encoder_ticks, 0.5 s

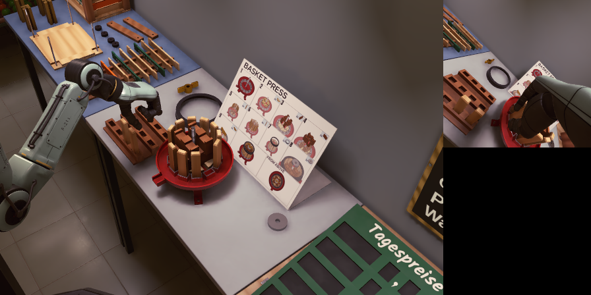R joints -47 -10 129 -18 -83 14, 394 267 195, 10 -8 -99, 88 47 5, 9, tips 19 36 149, 21 76 150, 8 53 90, -13 49 80. Torso joints 828. Base. Camera 371 -739 1103, 17 68 -72, 97 -23 0
1508,1937,3517,1848,1109,2204,9,19,36,149,21,76,150,8,53,90,-13,49,80,828,0,0,2048

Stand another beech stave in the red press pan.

1319,1977,3381,1668,1069,2467,9,19,36,148,21,76,150,8,53,90,-13,49,80,828,0,0,2048
